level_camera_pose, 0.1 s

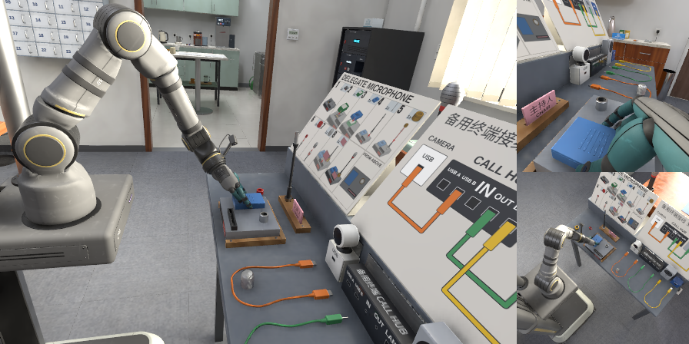R 4 415 718, 62 77 13, 22 -1 -97, 34, tips 12 6 105, 12 68 105, 5 38 53. Base. Camera 1266, 3 42 91, 100 -8 0
R501604429562577513522499403034t500500500i500500500m500500500 B500500500

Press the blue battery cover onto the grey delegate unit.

R501606430562577513522499403019t500528496i503474494
